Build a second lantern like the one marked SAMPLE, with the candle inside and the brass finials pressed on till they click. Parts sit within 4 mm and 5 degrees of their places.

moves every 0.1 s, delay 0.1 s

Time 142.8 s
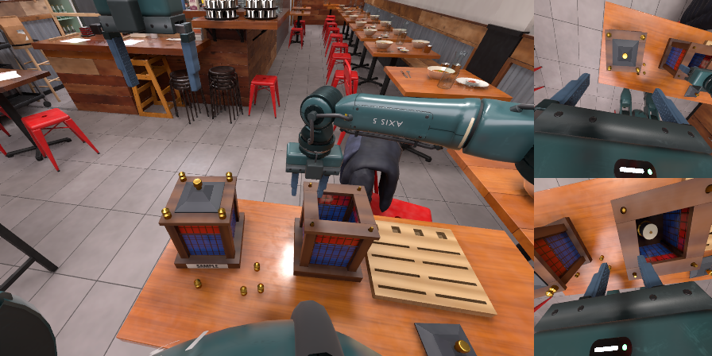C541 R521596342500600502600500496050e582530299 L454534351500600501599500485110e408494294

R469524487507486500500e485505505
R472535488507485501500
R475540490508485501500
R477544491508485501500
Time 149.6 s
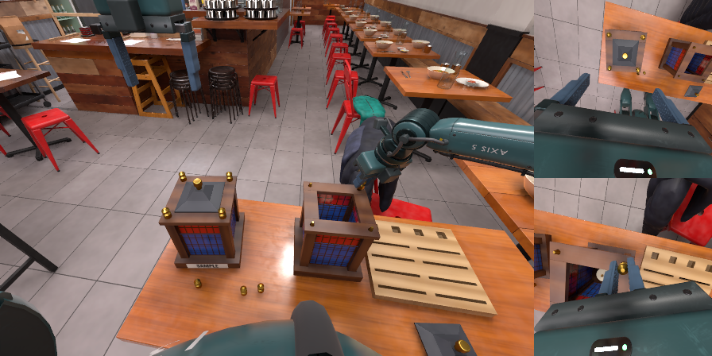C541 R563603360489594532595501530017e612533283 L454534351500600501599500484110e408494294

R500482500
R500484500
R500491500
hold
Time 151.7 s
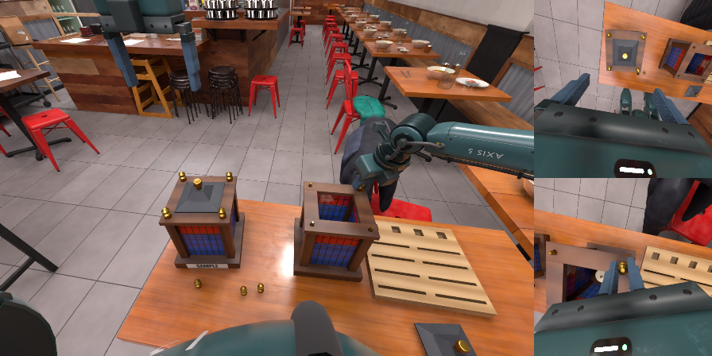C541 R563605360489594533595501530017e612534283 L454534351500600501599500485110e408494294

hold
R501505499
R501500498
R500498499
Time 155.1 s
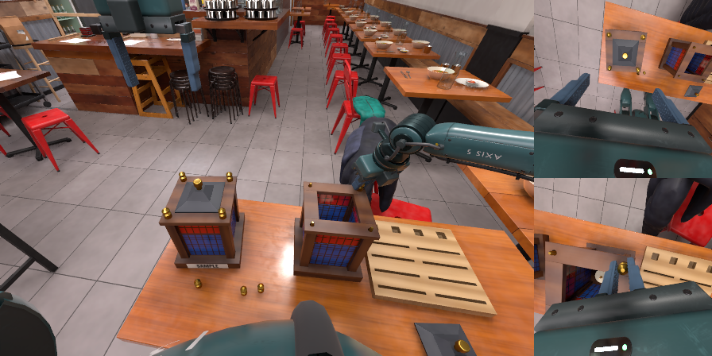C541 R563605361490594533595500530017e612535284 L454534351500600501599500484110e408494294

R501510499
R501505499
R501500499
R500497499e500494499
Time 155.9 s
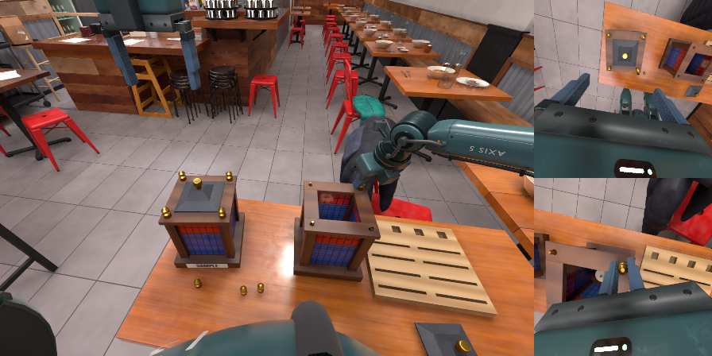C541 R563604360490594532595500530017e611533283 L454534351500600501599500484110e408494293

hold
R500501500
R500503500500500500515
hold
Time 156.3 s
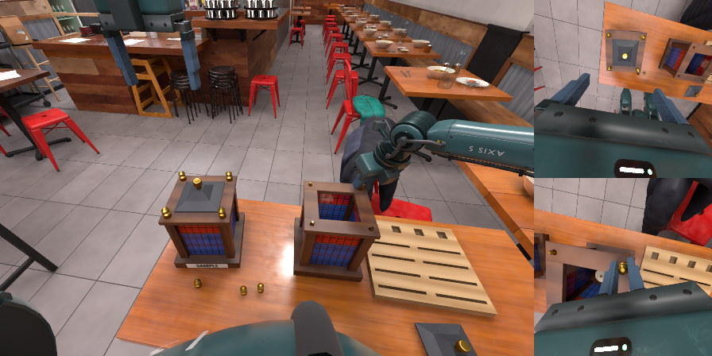C541 R563605360490594532595500530018e611533283 L454534351500600501599500484110e408494293

hold
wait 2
R500501500
hold
hold
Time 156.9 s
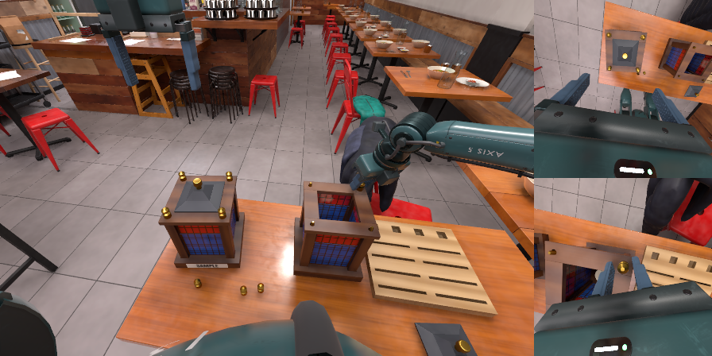C541 R563605360490594532595500530032e611533283 L454534351500600501599500485110e408494293

hold
R500485499 L499515493502500500500
R500469499 L499531486504500499500
R500460496499502500500 L497542481505500499500e473513489
R502462491498505500500 L497546479506501499460e474514488
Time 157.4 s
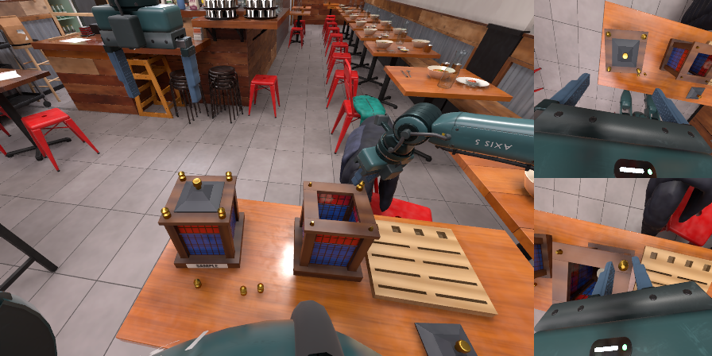C541 R563596360490594532596500530032e612528282 L454543347501600505599500484110e400498290

R505473485497509500500 L499548478506501499460e474519489
R507485478496511499500 L499549478506501499460e475528493
R507493474494514499500 L498549479506500499460
R507496471494516499500 L498548479506500498460
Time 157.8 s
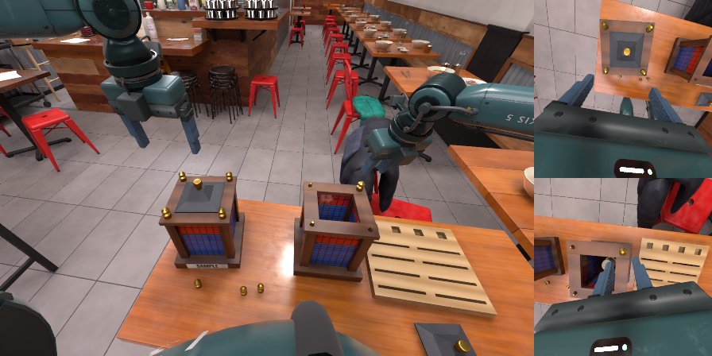C541 R566586352495596529599500516032e615523278 L454564337502599514599501483088e390508287

R508497470494516500500 L498549478506501498460e482530494
R508498470493516500500 L498549478506501499462e485532496
R508497470493516501500 L498548479506500499500e486533495
R508497470494516501500 L499548479506500498500e489533495
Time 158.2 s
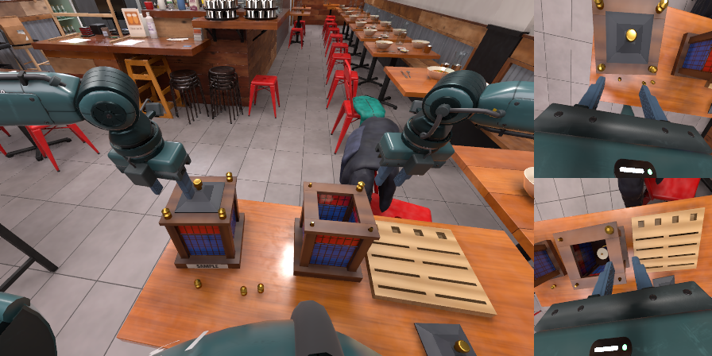C541 R569585339502598520600500491032e619521272 L453586328504597523598500482052e383522284

R507497470494516501500 L499548481506501498500e492530496
R507497469493516501500 L499549484505501499500e495528499
R507497470493516502500 L499551490e500526505
R507497471494516503500 L500553494502500500500
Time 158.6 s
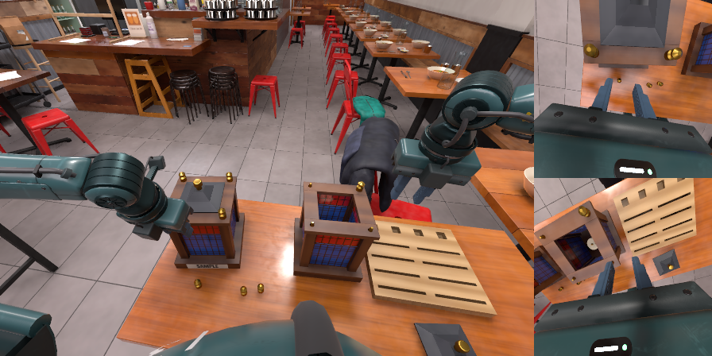C541 R573583326504599510594500467032e623520266 L453607320506595530598500482036e381534284

R506497472495515503500e505501490 L500553496e506526510
R505498474495513502500e509500484 L500553496501500499500e507527510
R504498479496510502500 L499552496501500499500e508527508
R504498485497508502500 L500548497502500500500e507529506
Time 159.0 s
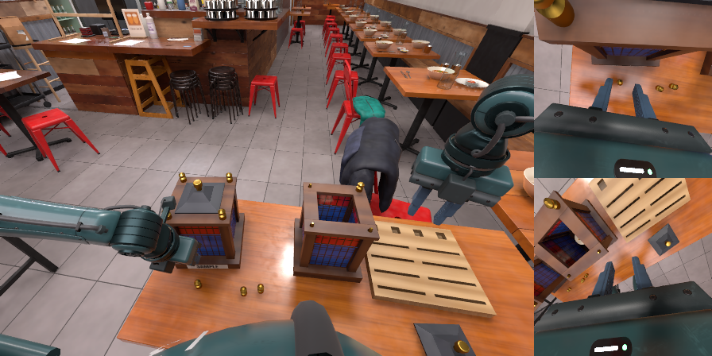C541 R575582314501600502585500448032e627520259 L453631318506595532598500482036e384546289

R502499493 L500538498e507523505
L500527498e505514504
L500513499e503505503
L500504499
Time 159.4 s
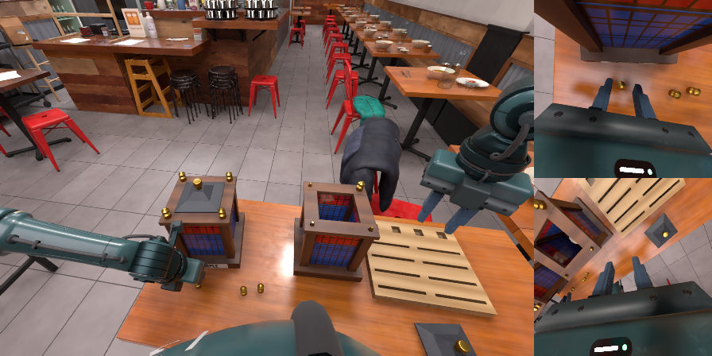C541 R576582311500600500582500443032e628521257 L453646316506594533598500482036e387553291

L500500500
hold
L500501500
L500509500500500499500
L500517500
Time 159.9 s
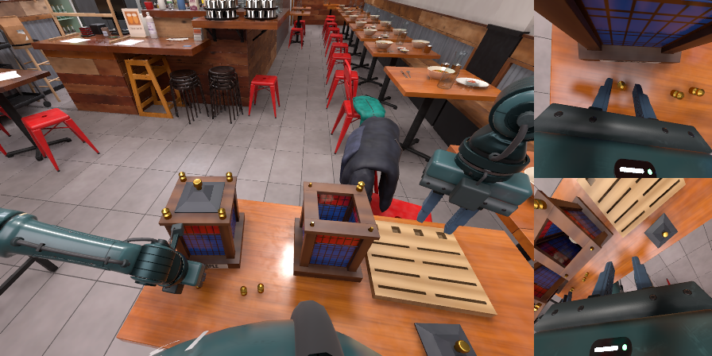C541 R576582312500600500582500443032e628521257 L453647317506594533598500482036e388554291

L500520499
L500518500
L500513500
L500509500
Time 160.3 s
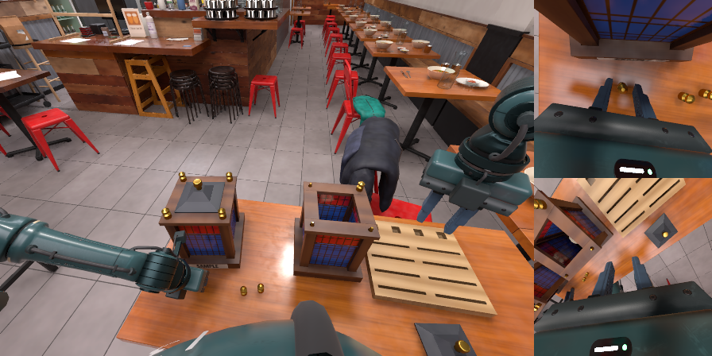C541 R576582312500600500582500443032e628521257 L453655316507594533598500481036e390558292

hold
L500501500
hold
L500500500500501500464
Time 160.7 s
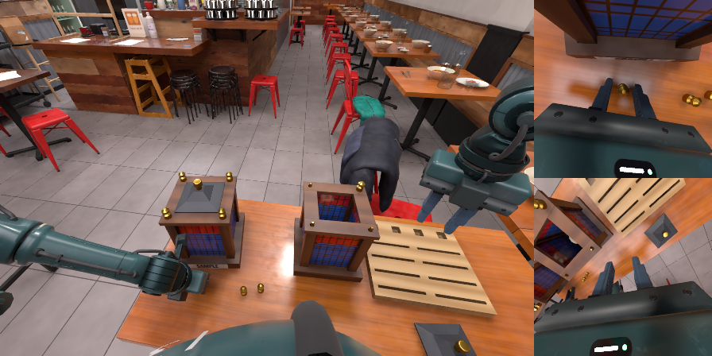C541 R576582312500600500582500443032e628521257 L453656316507594533598500482036e390559292

hold
L500500500
hold
hold
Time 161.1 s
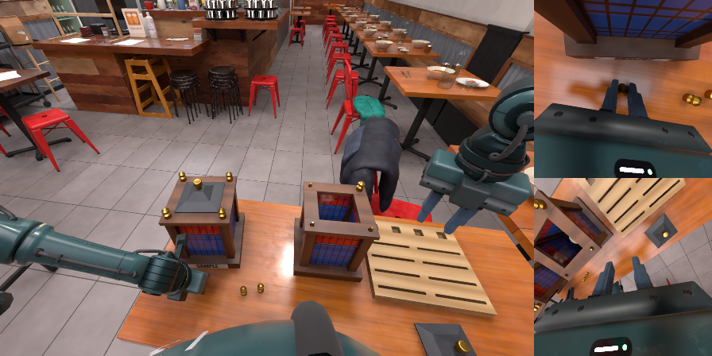C541 R576582312500600500582500443032e628521257 L453657316507594533598500481017e390559292

hold
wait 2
L501486500
L505471500e495485500
R500500499 L515466501500499500500e502486507
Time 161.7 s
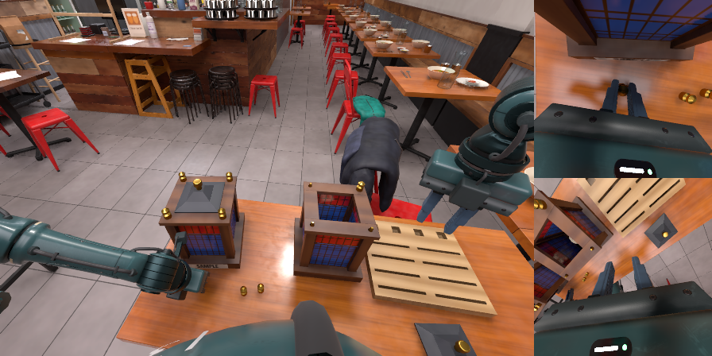C541 R576582312500600500582500443032e628521257 L454650316507594533598499481017e389555292

L527468501e511492515
L535468502500499500500e520494522
L538467504500499500500
R500500500 L539466506500499500500
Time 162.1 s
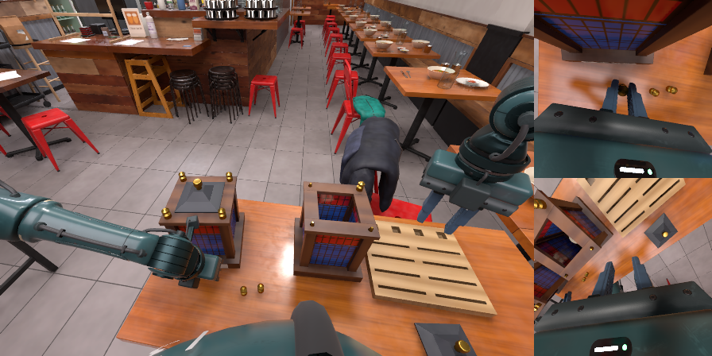C541 R576582311500600500582500443032e628521257 L468636318507594534598499482017e396552301

L539467507500499501500
L539467509500499501500
L538467512500498500500e535487522
L539469514e535485520
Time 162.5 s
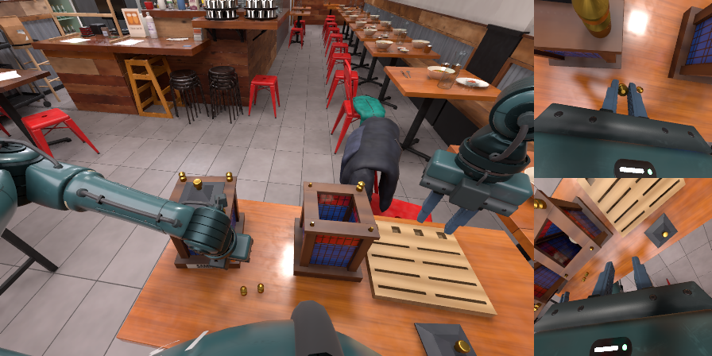C541 R576582311500600500582500443032e628521257 L484621322505594534599500485017e410548311

L540472517500499500500e536486518
L540474520500499500500
L539475522500499500500
L537475525500499499500
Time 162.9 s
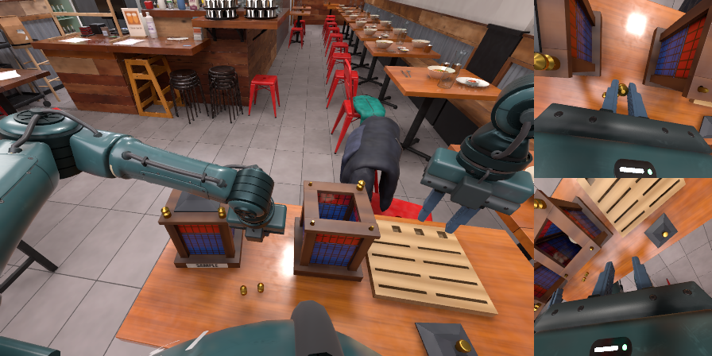C541 R576581311500600500582500443032e628520257 L502609331504594533599500487017e426542318

L536475527501498499500
L534475529
L533475531500499500500e533487504
L530476532500499500500e533487502
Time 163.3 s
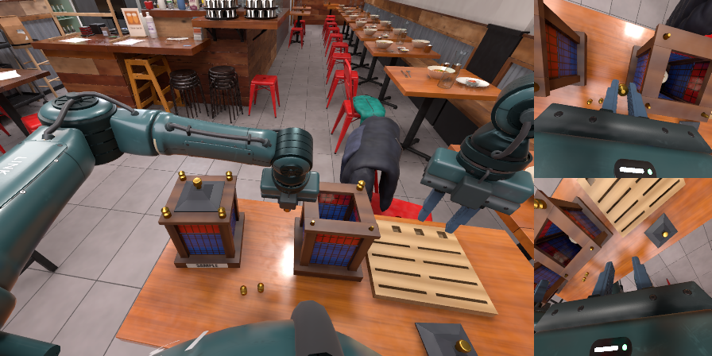C541 R576582311500600500582500443032e628521257 L517599344504594533599500489017e440538321

L528479533501499500500e530489500
L525490533501499500500
L522500531
L516507525500499499500
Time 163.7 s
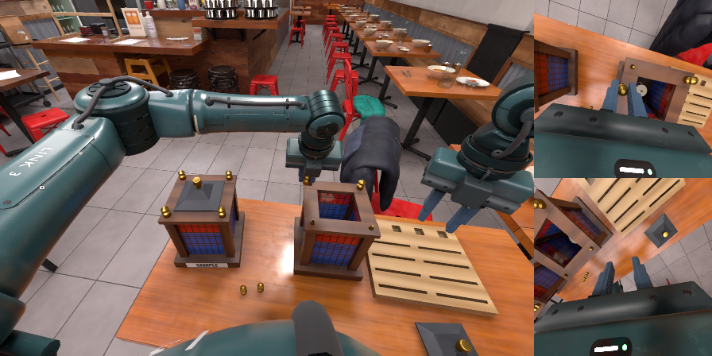C541 R576580311500600500582500443032e628520257 L527592358503594534600500490017e453535321

L511509519
L506506511
L502503504501500500500
hold
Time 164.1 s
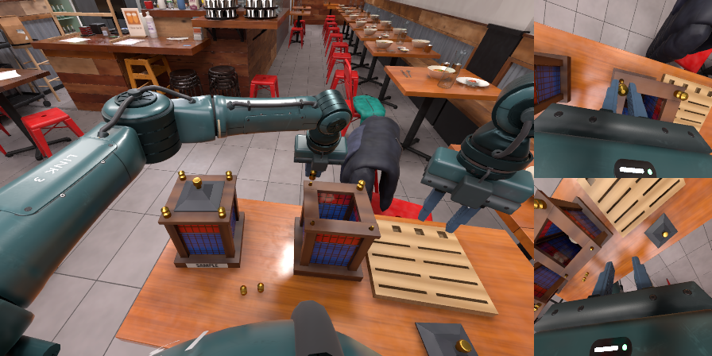C541 R576581311500600500582500443032e628520257 L530595363503594534600500491017e458537320

hold
L500508502
L501515504
L501516503
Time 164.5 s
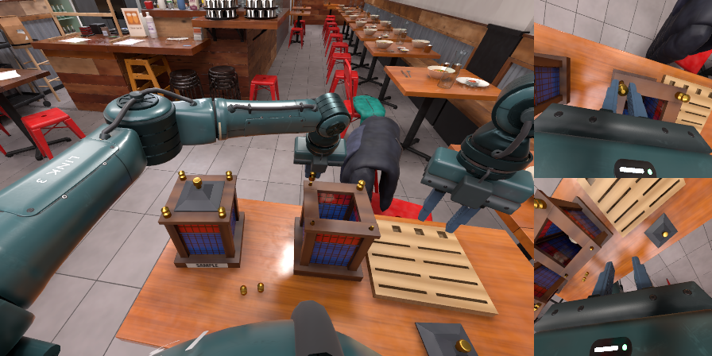C541 R576581311500600500582500443032e628520257 L530598364503594534600500491017e459539320

L500513502
L500507500
hold
hold
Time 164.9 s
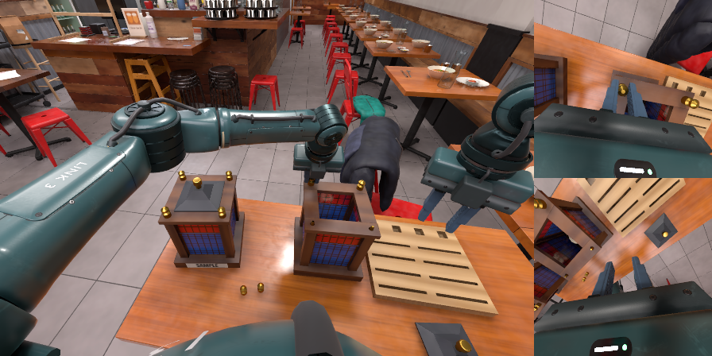C541 R576581311500600500582500443032e628520257 L531602365503594534600500491017e459541320

hold
L500504500
L500508500
L500510500
L500512500
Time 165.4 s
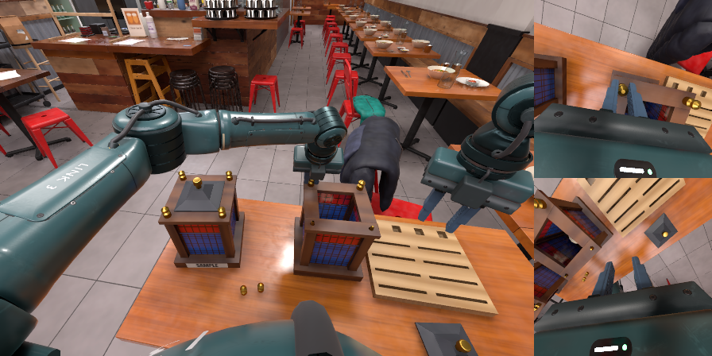C541 R576580311500600500582500443032e628520258 L531603365503594535600500491017e459542320

L500513500
L500511500
L499506499
L499501499
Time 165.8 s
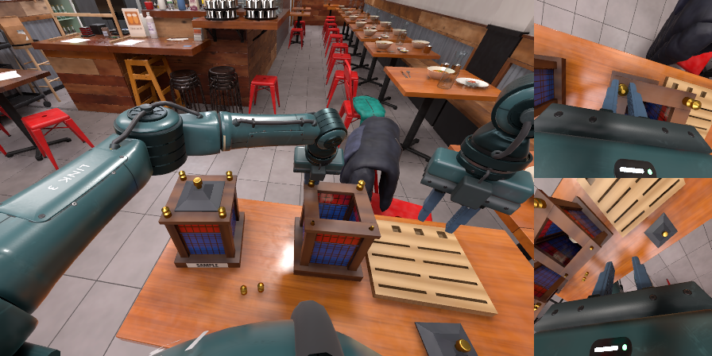C541 R576581311500600500582500443032e628520258 L531603365503594535600500491017e459542320

L499498500
L500496500
L500495500
hold
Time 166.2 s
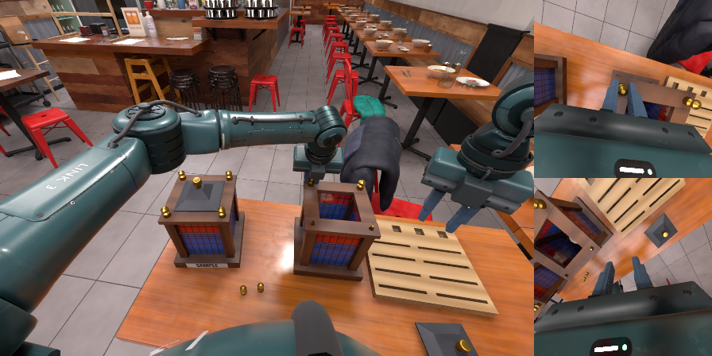C541 R576580311500600500582500443032e628520257 L531602365503594534600500491017e459542320

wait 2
L500501500
L500503500500500500515
L500503500
hold
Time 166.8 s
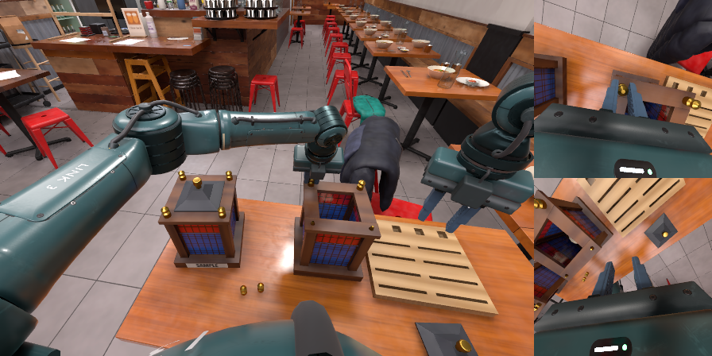C541 R576580311500600500582500443032e628520257 L531603365503594534600500491025e459542320

hold
hold
hold
L500485499
R498501500500501500500e500499500 L499469499e498481501
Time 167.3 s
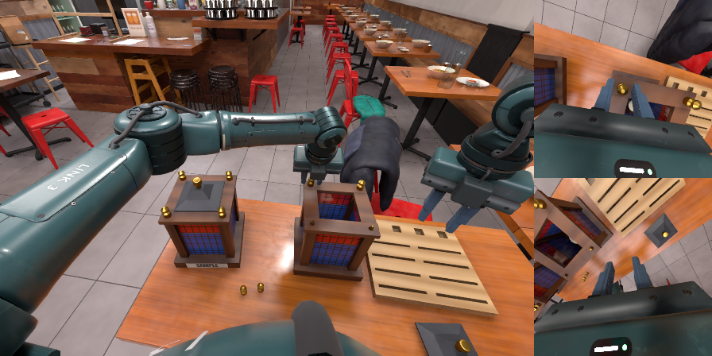C541 R576581311500600500582500443032e628520257 L531603365503594534600500491032e459541320

R488509500500502500500 L495462498e492477501
R475518501500503500504 L488466496498500500500e486480501
R465524501500504500500 L476475493497500500500
R460528501500504500500 L466485489496500501500
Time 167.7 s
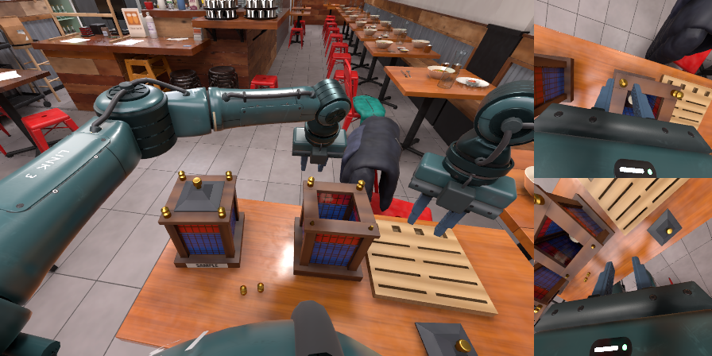C541 R569586311500600500580500440036e624520265 L527587363503594533600499491032e452533321

R458529501500505500500 L457492486495500501500
R458530501500505500500 L452496485494500501500
R458530501501505500500 L449499484494500501500
R458529501501505500500 L449499483494500501500e451498491
